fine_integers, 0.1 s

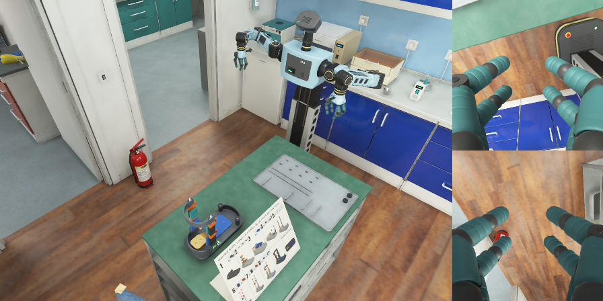R 249 -396 296, 1 0 -100, 26 97 0, 37, tips 19 -27 132, 19 27 131, -19 27 131, -19 -27 131. L 380 446 355, 0 0 -100, -25 -97 0, 35, tips 19 26 131, 19 -26 131, -19 -26 131, -19 26 131. Base. Camera 1758 1011 1314, -51 -53 -67, -72 70 -1
24911,-39605,29578,4062,31094,-42,3702,1857,-2659,13153,1857,2663,13088,-1857,2668,13124,-1857,-2675,13126,38004,44564,35471,31137,-3989,37,3523,1853,2555,13076,1857,-2588,13115,-1857,-2577,13100,-1857,2601,13087,0,0,0

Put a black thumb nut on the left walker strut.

25103,-40226,29315,4071,31126,41,3717,1854,-2663,13150,1857,2671,13083,-1857,2678,13119,-1857,-2683,13120,38215,43910,35642,31191,-4001,-6,3523,1853,2624,13071,1857,-2595,13109,-1857,-2581,13095,-1857,2604,13082,354,741,-11
